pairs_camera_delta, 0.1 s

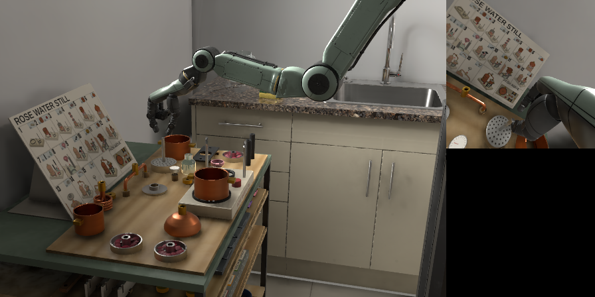R -187 -62 1680, -8 93 36, -94 -19 30, 11, tips 20 35 149, 21 77 150, 8 53 90, -14 49 80. Base. Camera 1504, 1 -94 -33

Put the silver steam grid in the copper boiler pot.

position x=+0 y=+3 z=+1 rotation rx=+0.0 ry=-0.2 rz=-0.1 grip=-1 thumb thumb_x=+0 thumb_y=+0 thumb_z=+0 index index_x=+0 index_y=+1 index_z=+0 middle middle_x=+0 middle_y=+0 middle_z=+0 ring ring_x=+0 ring_y=-1 ring_z=+0 | base forward=+0 left=+0 turn_left=+0.0
